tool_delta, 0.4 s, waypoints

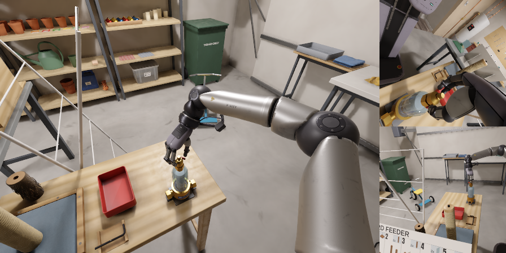R -33 436 349, 0 100 1, -74 0 -67, 34, tips 13 16 104, 20 63 105, 5 63 105, -8 34 56. Base. Camera 652, 0 66 75, 100 0 0

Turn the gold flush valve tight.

R500501500499500379501t500500500i500500500m500499500r500501500 B500500500
